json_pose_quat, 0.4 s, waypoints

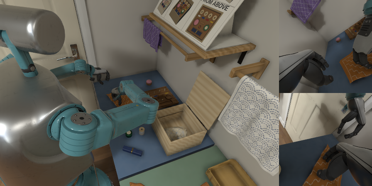R 484 87 22, 0 1 -100, 19 98 1, 38, tips 15 21 124, 21 74 126, 4 74 125. L 508 231 104, 18 0 -98, -98 1 -18, 29, tips 15 -25 124, 21 -69 125, 4 -69 125. Base. Camera -22 -539 807, 57 49 -67, 66 -75 2
{"right": {"position": [0.484, 0.087, 0.022], "rotation": [0.002, 0.096, 0.995, 0.003], "gripper": 0.038, "thumb": [0.015, 0.021, 0.124], "index": [0.021, 0.074, 0.126], "middle": [0.004, 0.074, 0.125]}, "left": {"position": [0.508, 0.231, 0.104], "rotation": [0.064, -0.702, 0.706, -0.062], "gripper": 0.029, "thumb": [0.015, -0.025, 0.124], "index": [0.021, -0.069, 0.125], "middle": [0.004, -0.069, 0.125]}, "base": [0.000, 0.000, 0.000]}

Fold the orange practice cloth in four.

{"right": {"position": [0.484, 0.087, 0.020], "rotation": [0.001, 0.100, 0.995, 0.004], "gripper": 0.041, "thumb": [0.016, 0.018, 0.125], "index": [0.021, 0.075, 0.126], "middle": [0.004, 0.075, 0.126]}, "left": {"position": [0.509, 0.230, 0.104]}, "base": [0.000, -0.001, 0.001]}
